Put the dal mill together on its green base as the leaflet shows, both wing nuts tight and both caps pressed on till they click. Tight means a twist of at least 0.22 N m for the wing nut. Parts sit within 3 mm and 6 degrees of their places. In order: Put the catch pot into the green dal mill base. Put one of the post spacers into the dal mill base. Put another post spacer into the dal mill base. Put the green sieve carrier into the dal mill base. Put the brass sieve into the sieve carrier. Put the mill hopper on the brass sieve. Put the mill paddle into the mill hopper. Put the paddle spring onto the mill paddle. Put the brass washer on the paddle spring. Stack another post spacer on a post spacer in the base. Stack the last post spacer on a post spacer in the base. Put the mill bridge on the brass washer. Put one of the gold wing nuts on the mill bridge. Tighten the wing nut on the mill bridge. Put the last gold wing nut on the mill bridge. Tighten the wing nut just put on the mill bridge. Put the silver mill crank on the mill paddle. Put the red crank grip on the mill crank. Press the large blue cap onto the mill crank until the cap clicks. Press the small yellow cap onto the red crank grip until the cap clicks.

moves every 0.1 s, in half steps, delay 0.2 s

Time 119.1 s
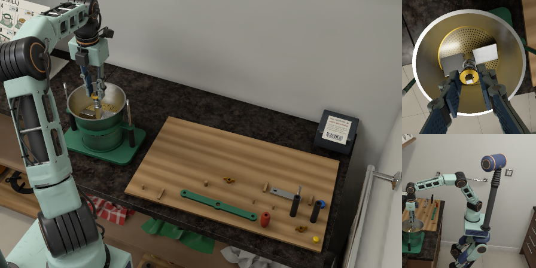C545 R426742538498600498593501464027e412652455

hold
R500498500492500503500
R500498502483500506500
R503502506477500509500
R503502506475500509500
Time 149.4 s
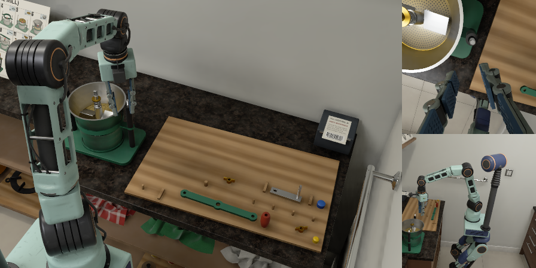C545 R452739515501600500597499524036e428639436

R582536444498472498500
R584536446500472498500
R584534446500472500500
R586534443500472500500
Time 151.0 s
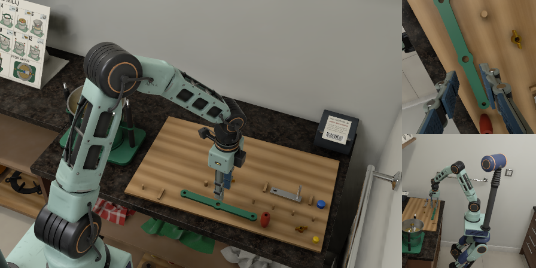C545 R524773469499600500547500588036e463646442

R507520495
hold
R500502500
hold
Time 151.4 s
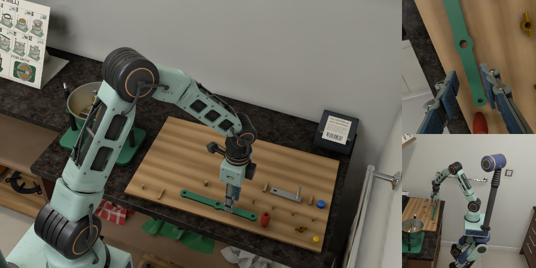C545 R529780465499600500540500592036e469650444

hold
R498514504
R497526506500498498500
R496530504
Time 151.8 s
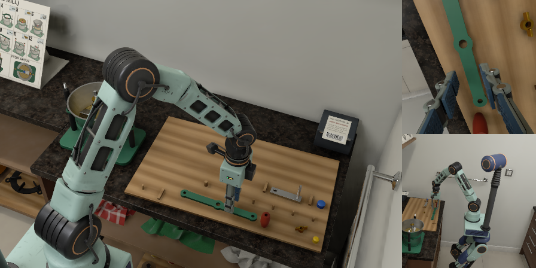C545 R530780465500600500540500592036e469650444

R498524502502500500500
R500516500
R500508500e501504510
R500504500e497504508
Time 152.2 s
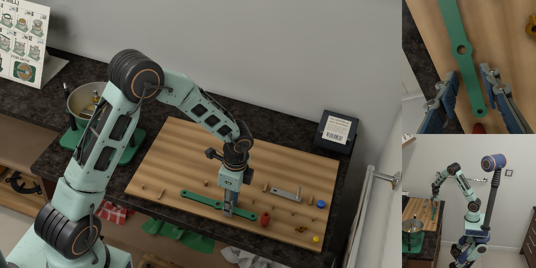C545 R529786466500600500540500592036e471652446

Re498502502
hold
R500498500500500500465
hold
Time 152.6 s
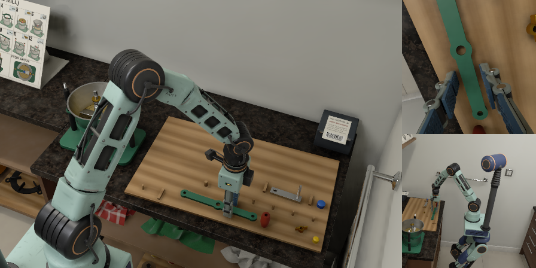C545 R529787466500600501540499592035e472653447

hold
hold
hold
hold
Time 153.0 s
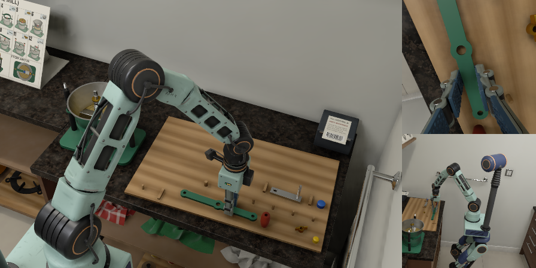C545 R529787466500600501540499592022e471653447

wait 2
R500478500
R498452502
R491422507
R482404514498500500500
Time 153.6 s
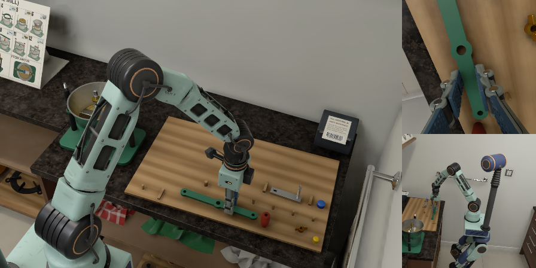C545 R529784466500600501540499592022e471652446

R469402524
R458408535498498500500
R447418545
R437426550
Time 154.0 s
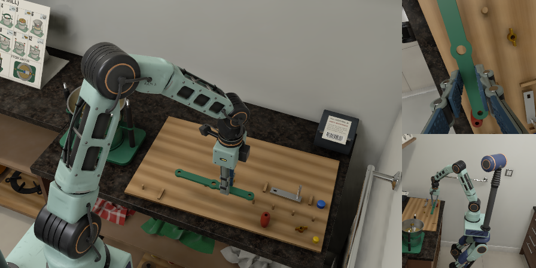C545 R524764470501600500540500592022e460644440

R432436556498498502500
R428446559
R425456563
R421460564
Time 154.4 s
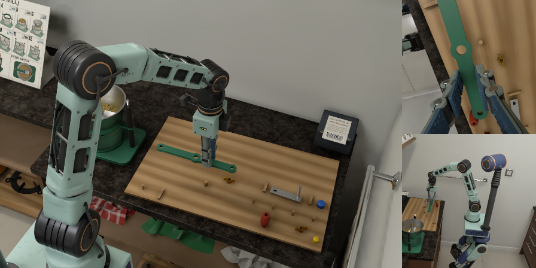C545 R510749481501600499538501592022e450639433

R419464564
R419470566500498502500
R419472568e476502519
R417474566
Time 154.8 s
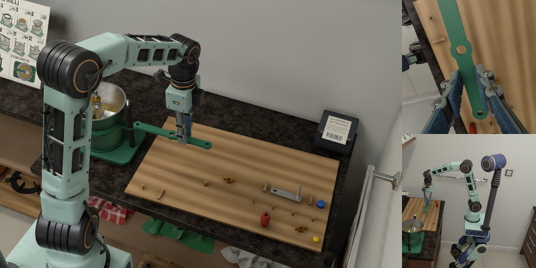C545 R492740495501600498538501592022e444637431

R417474566500498502500
R419476566
R417476568
R417476566498500502500
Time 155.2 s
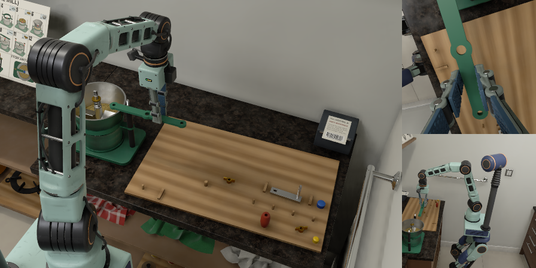C545 R474735510501600498537502593022e438638435

R417478566
R417484566500498502500
R421488564
R426492559
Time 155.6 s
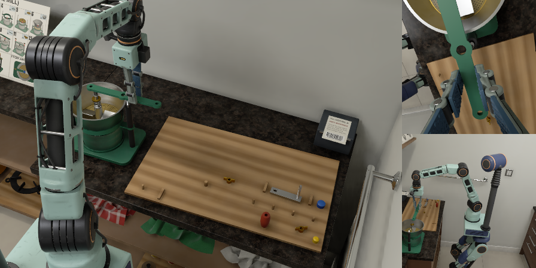C545 R456730525500600496537504593022e434641443

R441502549
R454512536500498502500
R472516521
R489516509e489508509
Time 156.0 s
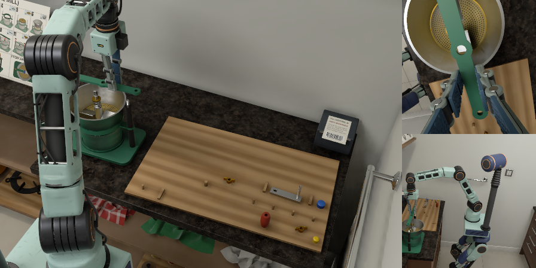C545 R441729536500600496536504593022e430646452

R498508502
hold
hold
hold
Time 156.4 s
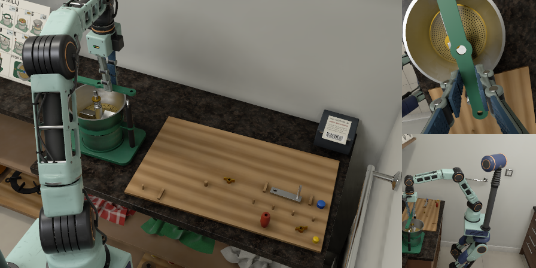C545 R439732538499600496535504594022e428649455

hold
R498500498
R496500496
R495502495
R495502493
R493502493
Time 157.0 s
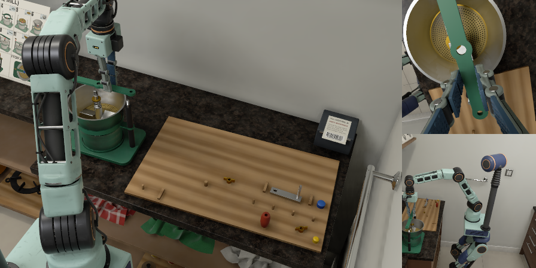C545 R438732538500600496535504594022e428648455

R493502495
R495504495
R495502495
R493502495
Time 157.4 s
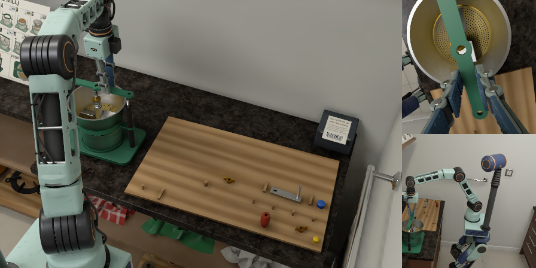C545 R437733537500600496535504594022e427648454

R493502493
R495504495500500502500
R498506498
R500508500
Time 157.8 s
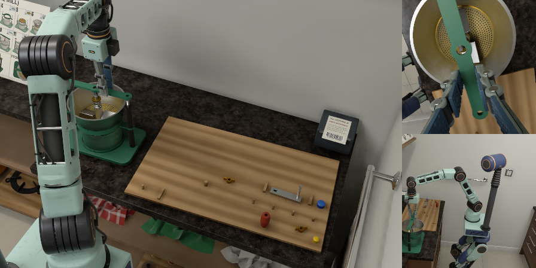C545 R436734535500600496535504594022e427647452

R500510500
R500510500
R500510500
R500510500
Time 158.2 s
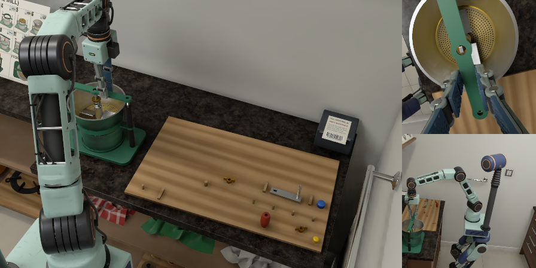C545 R435736535499600496535504594022e427647453

R500508500
R500508500
R500508500
R500510500
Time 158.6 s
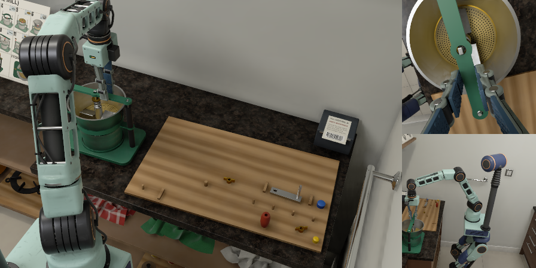C545 R435739535499600496535504594022e427647453

R500508500
R500508500
R500510500
R500510500
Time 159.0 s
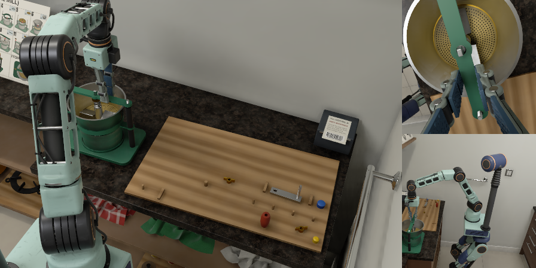C545 R435741535499600496535504594022e427648454

R500510500
R498508500
R500500500
hold
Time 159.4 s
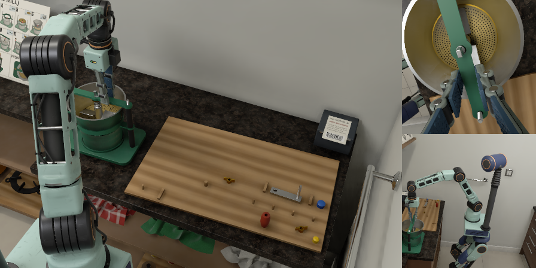C545 R436742535499600497535503593022e427648454

R500500500500500500500
hold
hold
hold
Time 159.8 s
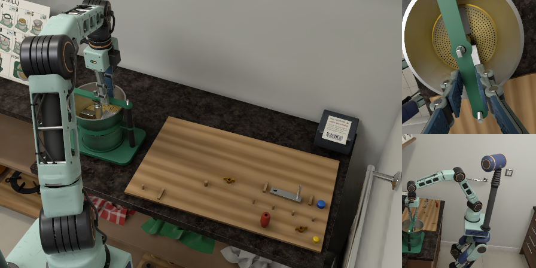C545 R436742535499600497535504594022e427648454

R500500500500500500515
R500500500500500500512
hold
hold
R500496500
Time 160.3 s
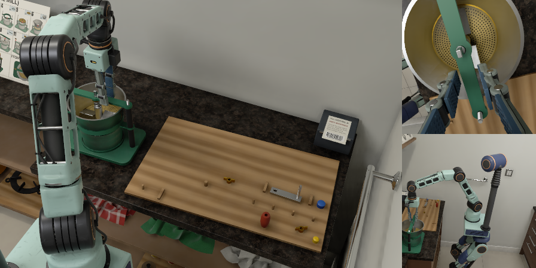C545 R436742535499600497535504594036e427648454

R500476500
R506454497
R523436489
R544436481500500498495
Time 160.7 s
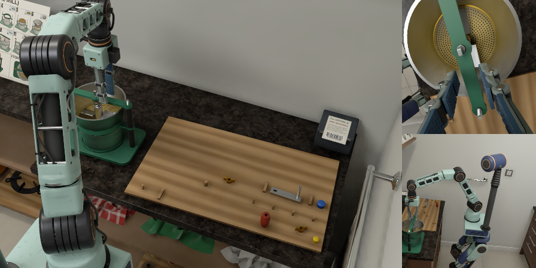C545 R436739535499600497535503594034e427647453

R567470470
R584510464500500500500
R590534461
R588544461
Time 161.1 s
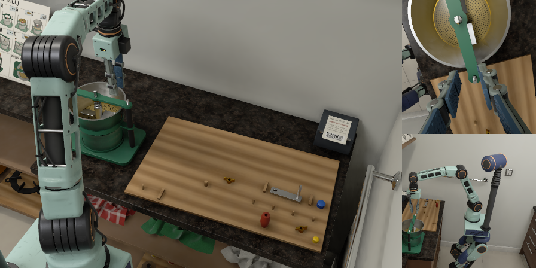C545 R447730530499600497535503594029e431644448

R584546462
R584548462
R584548462502500498500
R586548462e521504504
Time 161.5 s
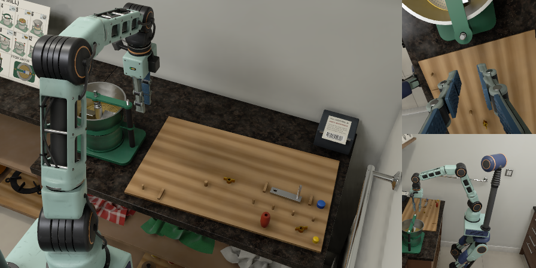C545 R466739522499600497535503594029e437643445

R586546462e523508509
R586548462e530510513
R586548462e534512512
R584546462e536514514
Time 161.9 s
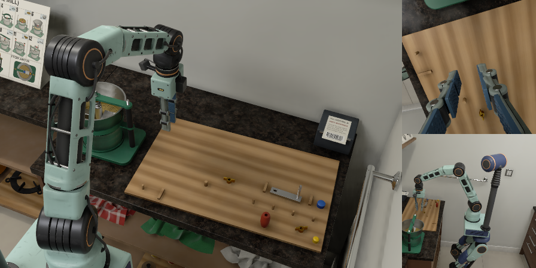C545 R485750513499600498535502594029e443644446

R584546462502498498500e538516514
R584548464
R584548462
R584546462
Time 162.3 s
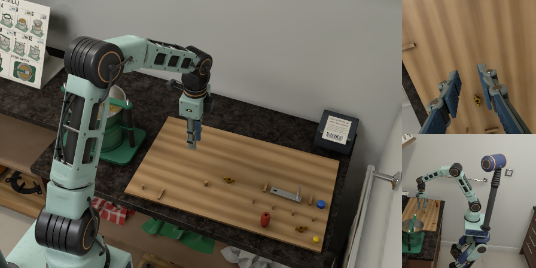C545 R504760505500600499535501594029e451647450

R578548465
R569548470502500500500
R554542478
R538536481
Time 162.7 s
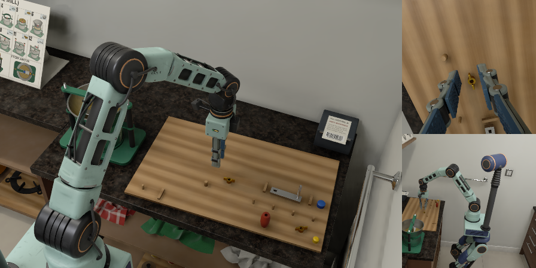C545 R522771497500600499534501594029e462653453

R521526491
R510518497
hold
R500502500
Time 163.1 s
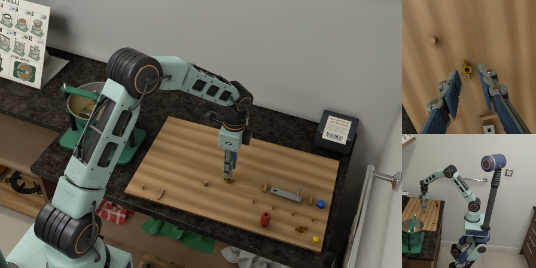C545 R529778494500600500535500594029e470657454

R500500500
hold
R500504498
R500516496500496500500
R497530492500494500500
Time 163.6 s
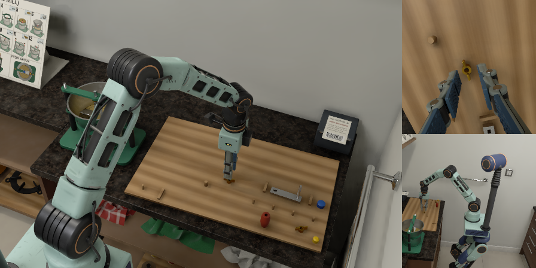C545 R529779494500600500535500594029e470658455

R499532494e503510512
R500526498
R498518500
R500510500
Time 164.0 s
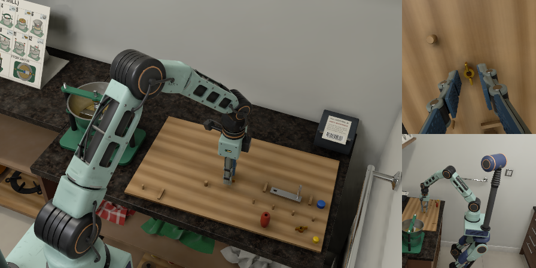C545 R529785493500600500532500595029e471659456

hold
hold
R500500500500500500471
hold
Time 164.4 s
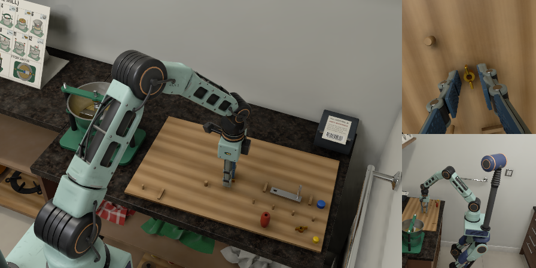C545 R529787493500600500532500595029e472661457

hold
hold
hold
hold
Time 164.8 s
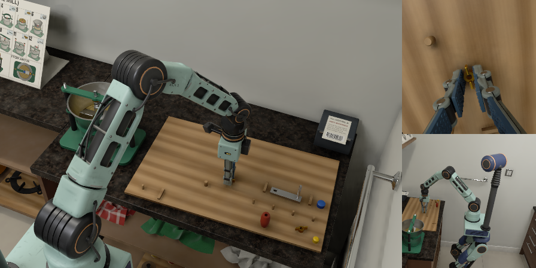C545 R529787493500600500532500595015e472661457

R498476500
R492452503500498500500
R473430513
R452424524500496500500
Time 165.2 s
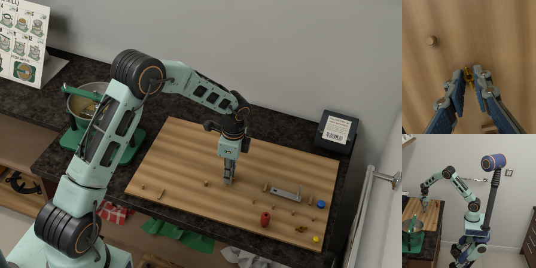C545 R529783493500600500532500595015e471660456

R433426532
R420436538500496500500
R414446540498494500500
R414448540498494502500
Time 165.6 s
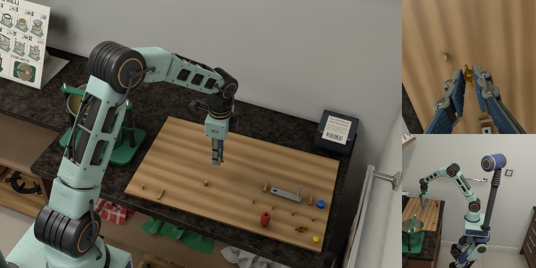C545 R517767498501600500529499596015e462651451

R412450541500496502500e452482488
R410448543500496502500
R412450543500496500500
R416450542500496500500
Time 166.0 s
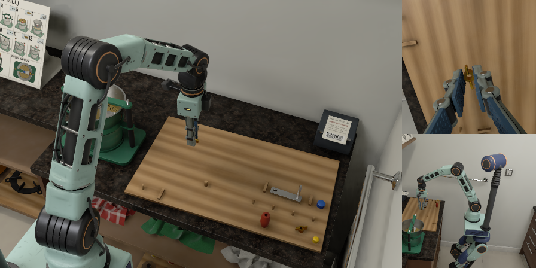C545 R498756507501600500526500597015e450645447

R414450540500496502500
R410448543500494502500
R410450541
R414450540500496500500
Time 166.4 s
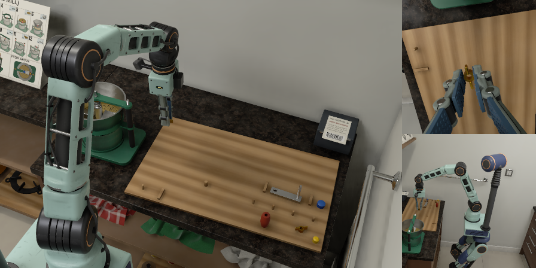C545 R478745516501600500522500597015e442642444

R416452540500494500500
R422458537
R431472532498496502500
R447486524
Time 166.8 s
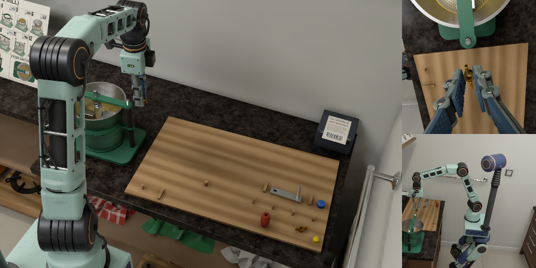C545 R460734525501600500519500598015e437641443

R466498516
R483508508
R495508505
hold
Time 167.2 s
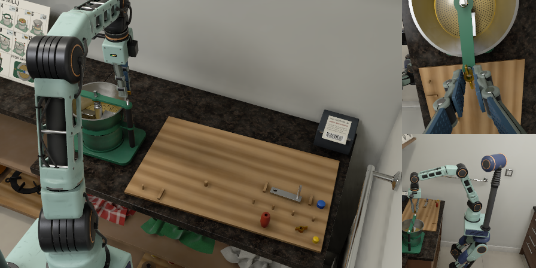C545 R449731530501600499517501598015e434643446

hold
hold
R504502498
R506504497
R506506497502500500500
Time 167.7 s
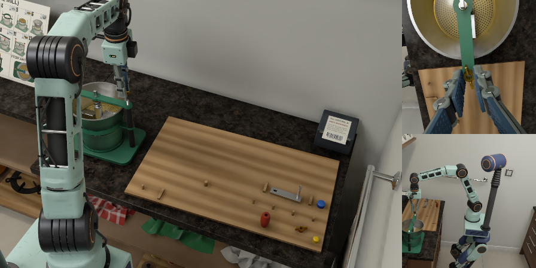C545 R449732530500600499517500598015e433643446

R505508495
R505508495e494498499
R508508497
R504508498
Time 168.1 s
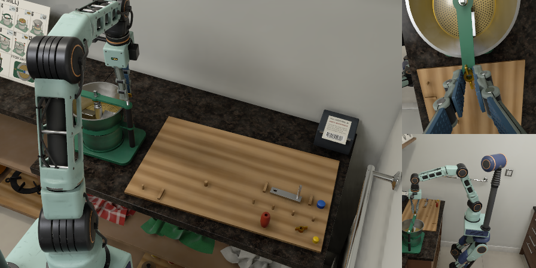C545 R451734529501600500517500598015e434643445

R502508498500500498500
R500508500
R498510500
R500510500
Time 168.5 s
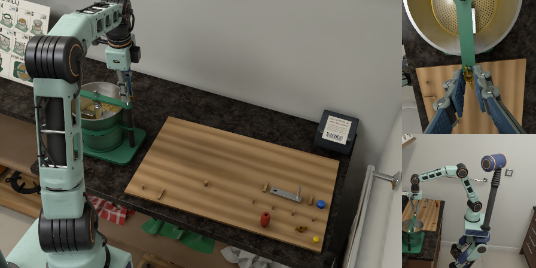C545 R451735529501600500517499598015e433642446

R500510500
R500510500
R500510500
R500508500
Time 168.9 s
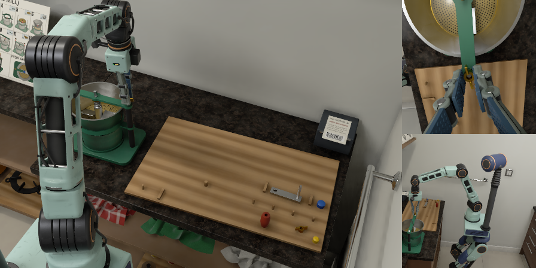C545 R451738529501600500517500598015e433643446

R500508500
R500508500
R500500500
hold
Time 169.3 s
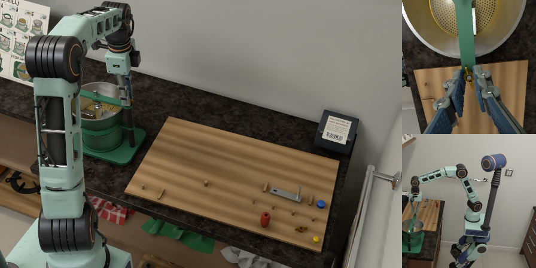C545 R451739529501600500517499598015e433643447

hold
hold
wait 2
R500500500500544502500
R500500500500590502500
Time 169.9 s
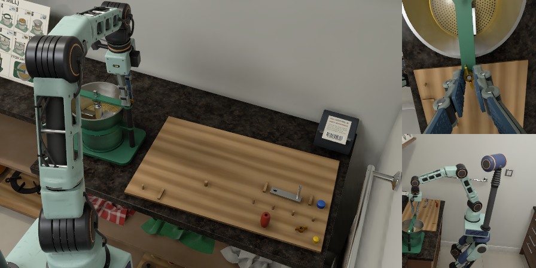C545 R451739529501600500517499598015e433643446

R500500500500604500500
R500500500500604500500
R500500500500606500500
R500500500500606500500
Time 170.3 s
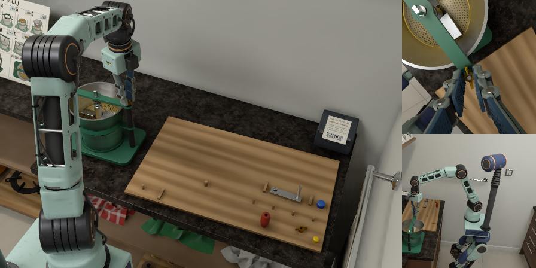C545 R451739529501600500572500569015e431643447

R500500498500606500500e477506507
R500500498500606500500
R500500498500606500500
R500502498500606500500
